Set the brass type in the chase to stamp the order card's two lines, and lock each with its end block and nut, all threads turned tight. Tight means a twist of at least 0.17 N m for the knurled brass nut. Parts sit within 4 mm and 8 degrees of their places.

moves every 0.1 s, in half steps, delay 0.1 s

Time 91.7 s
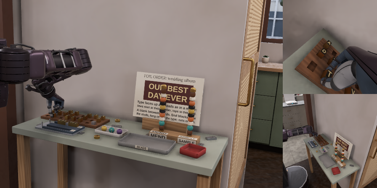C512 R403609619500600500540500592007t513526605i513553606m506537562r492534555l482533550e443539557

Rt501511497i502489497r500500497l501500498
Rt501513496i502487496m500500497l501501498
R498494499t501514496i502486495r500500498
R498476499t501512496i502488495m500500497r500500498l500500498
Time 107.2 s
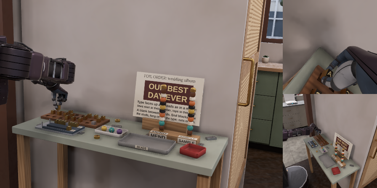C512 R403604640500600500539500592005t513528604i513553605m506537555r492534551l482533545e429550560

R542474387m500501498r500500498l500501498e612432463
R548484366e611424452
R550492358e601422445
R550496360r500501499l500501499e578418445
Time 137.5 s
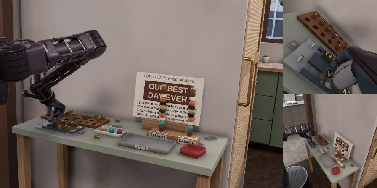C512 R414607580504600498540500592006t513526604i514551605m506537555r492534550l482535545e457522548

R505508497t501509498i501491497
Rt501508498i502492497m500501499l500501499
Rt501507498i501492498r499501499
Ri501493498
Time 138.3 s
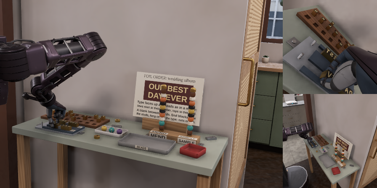C512 R415609579504600498540500592007t513525604i513551605m506538553r491536547l482535543e457524548

Rt500498500i500502500
Rt500496500i500504500
R498502499t500496500i500505500
hold
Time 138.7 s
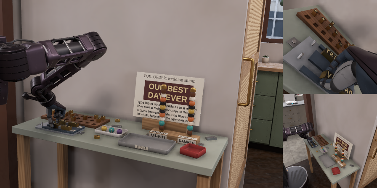C512 R415609579504600498540500592011t513522604i513552605m506538553r491536547l482535543e457524548

Rt500499500
Rt500501500i499504500
hold
Ri499504500
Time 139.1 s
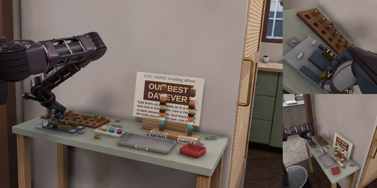C512 R415609579504600498540500592014t513520604i513555605m506538553r491536547l482535543e457524548

R498490499
R498472499
R511462513m500499502r500500501l500500501
R531464536m500499505r500500503l501497503
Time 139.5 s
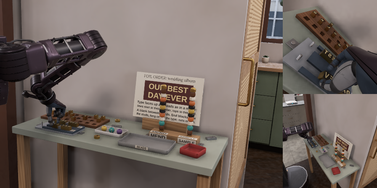C512 R415605579504600498540500592015t513521605i512558605m506538553r491536547l482535543e457522548

R559472564501500502500t499500500m499498506r500499503l500499503
R577480586m499499506r500498505l501498505e538488463
R591486598501498502500i500499500m500500502e536506467
R593492603501498502500m500500502r500499504l501499503e532528476
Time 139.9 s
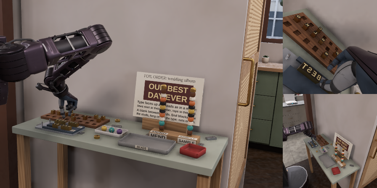C512 R428601592503600498540500592014t513521605i512559605m505536560r491534552l482533547e462517542

R592496601m500500502e520530487
R591504598l500500501
R579512587504500501500
R560520569504498501500m500501501e494544513
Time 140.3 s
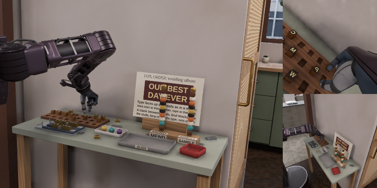C512 R446600612501600498539501592014t513521605i512558605m505536561r491534555l482532549e466522540

R539522544e497546510
R515512519502500501500e502530501
R501504502e499508502
Re499502502
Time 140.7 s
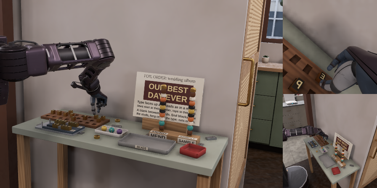C512 R453604620500600500539500592014t513521605i512558605m505536562r491534555l482532550e465529541

hold
R496502501
R496512501
R494522500
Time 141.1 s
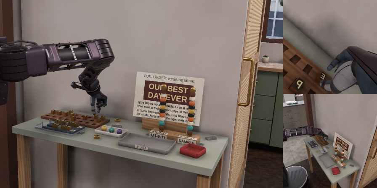C512 R453604620500600500539500592014t513521605i512558605m505536562r491534555l482532550e465529541

R494528498
R496524499
R498514499
hold
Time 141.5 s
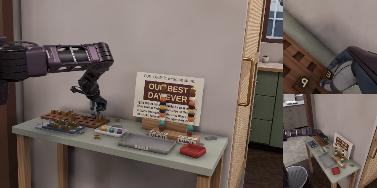C512 R453609620500600500539500592014t513521605i512558605m505536562r491534555l482532550e465532542

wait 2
Rt500505500i500495500
hold
Rt500505500i501495500
Rt500504499i501495499
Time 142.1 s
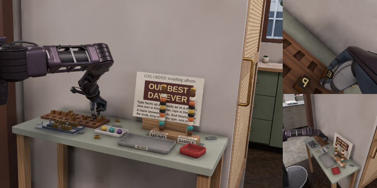C512 R453609620500600500539500592009t513524605i513555605m505537562r491534555l482532550e465532542

Rt501511497i502489497m500500498r500500499l500501499
Rt502517494i503484494m500500497r500500497l501500498
Rt502517494i503483494
Rt501517494m500500497l501501498
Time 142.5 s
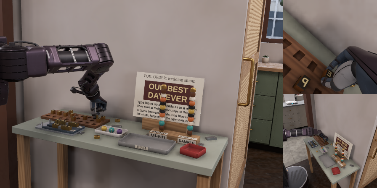C512 R453609620500600500539500592006t513526604i514552605m505537561r491534554l482533549e465532542

R496486499r500500498l501500498
R496464499t502516494i501483493m500500497r500500498
R483448487t503515495i501484494r500500498l500500498
R462450466t503514495i501485494m500500497r500500498l500500498
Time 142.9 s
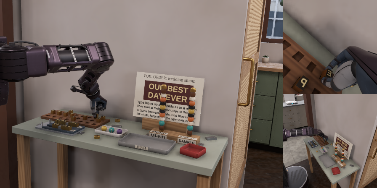C512 R453607620500600500539500592005t512527604i514552605m505537557r491534551l483533546e465531542

R434464440t503514496r500501498
R411478419t502513496i502486495m500500498r500501498l500501498
R396486406m500501498
R391492401
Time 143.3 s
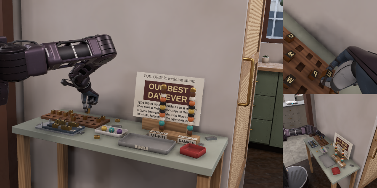C512 R442599610500600501539499592006t514526604i513552605m506537555r492534549l482533544e468524538

R392498403i502487496r500501499l500501499
R394504404e470490531
R406510415r500501499e452474545
R423516433t501512496i502488496r500501499e443472548
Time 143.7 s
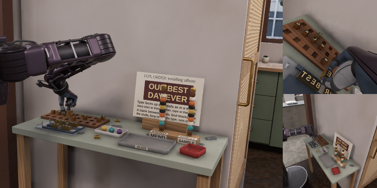C512 R421599591500600501539499592006t514526604i513552605m506538553r492535548l482535543e466523540

R451526453t501511497i502489497e454496537
R480532476t500510497i501490497
R498530491
Rt500509498i501491497
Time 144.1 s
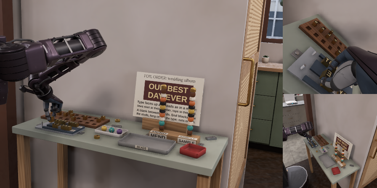C512 R411603581500600501539499592006t514526604i513552605m506538553r492536547l482535542e457522548

Rt500507498i501492497
Ri501493498l500500501
Rt500507498i501494498r500500501
R498500499t501511497i502491497
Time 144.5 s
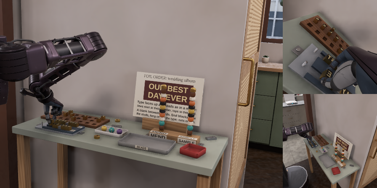C512 R411605581500600500539500592007t513526604i513552605m506538553r492536547l482535543e458523548

R498504499500498500500t501512496i502489496
R496510499500496500500t501513496i502488496
R498514499t502514496i502487496r500500499
R499516498t501515495i502485495
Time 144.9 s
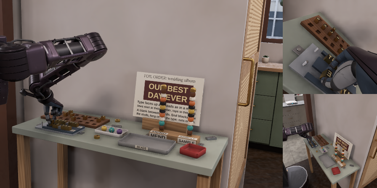C512 R411606581500600500538500593006t513527604i513552605m506538553r492536548l481535543e458524548

R503512497i502484494l500500499
R503508497t501514496i502485495
R502504499t501513496i502487496
Rt501512496i502488496
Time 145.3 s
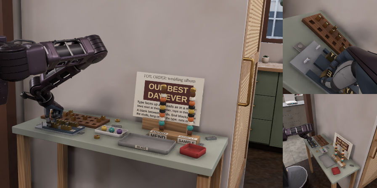C512 R412609580500600500537500593006t513527604i513552605m506538553r492536547l481535543e458526548

Rt501511497i501489497
Rt501509497i501491497
Rt501508498
Rt501504499i501496499
Rt500501500i500500501
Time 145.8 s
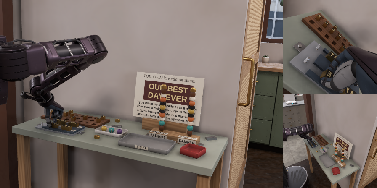C512 R412609580500600500537500593007t513526604i513552605m506538553r492536547l481535542e458526548

Rt500498500i500502500
Rt500496500i500504500
Ri500505500
Rt500497500
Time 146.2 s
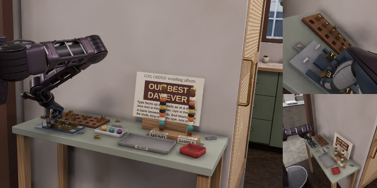C512 R412609580500600500537500593010t513524604i513554605m506538553r492536547l481535542e458526548

Rt500497500
Ri499504500
Rt500499500
Ri499504500
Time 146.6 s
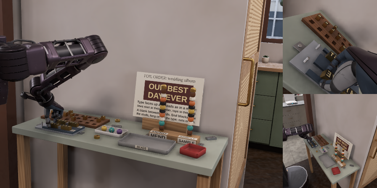C512 R412609580500600500537500593014t513521604i513556605m506538553r492536547l481535542e458526548

R498490499
R498472499i500503500
R512462510i500501500m500500502r500500501l500500501
R539464524i500499500m500499505r500499503l500499503
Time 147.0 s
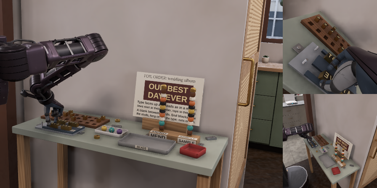C512 R412605580500600500537500593016t513520604i512559605m506538553r492536547l481535542e458525547

R569472542m500498506l501498505
R594480556m500499506r500498506l501499503e548478447
R608486566m500500502r500500504e551498444
R612492567500502500500m500500502r500500502l500500501e551518446
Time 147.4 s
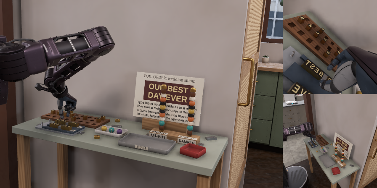C512 R427601589500600500537500593015t513520604i512559605m506536560r492534552l482533547e465518540

R612498567m500500502r500500502e539528459
R609504564r500499502l500500501e524520474
R594510558r500500502l500500501e514530487
R572520545501502498500l500500501e507534496
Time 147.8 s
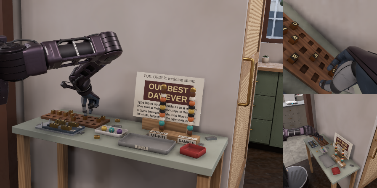C512 R449601602499600500538501592014t513520604i512559605m506536562r492534554l482533548e473522532

R546520528r500500501l501500502
R521512512
hold
hold
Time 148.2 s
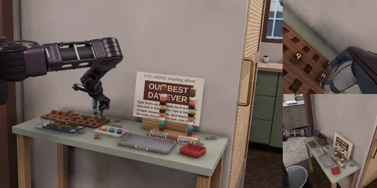C512 R457604607500600499539501592014t513520604i512559605m506536562r492534555l482533549e473526531

hold
hold
R496500501
hold
hold
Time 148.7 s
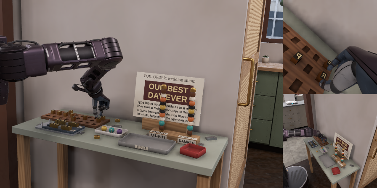C512 R457604607500600500539500592014t513520604i512559605m506536562r492534556l482533550e473527531

hold
R498512501
R499524504
R497528503
R498522501
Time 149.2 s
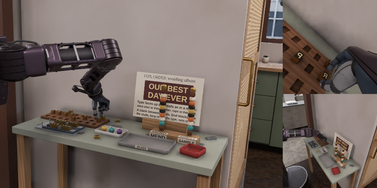C512 R457606607500600500539500592014t513520604i512559605m506536562r492534556l482533550e473528532

R496512499
hold
hold
R498500499
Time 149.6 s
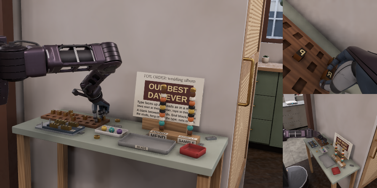C512 R457609607500600500539500592014t513520604i512558605m506536562r492534556l482533550e473531533

hold
Rt499505500i500496500
hold
Rt500505500i500496500
Rt501500500i500499500
Rt501505499i501495499r500500499
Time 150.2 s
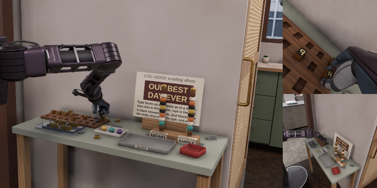C512 R457609607500600500539500592008t512525605i513555605m506536562r492534556l482533550e473531533

Rt501512496i502488496m500500498r500500498l500500498
Rt502518494i503483494m500500497r500500497
Rl500500498
Rm500500497r500500498l500500498
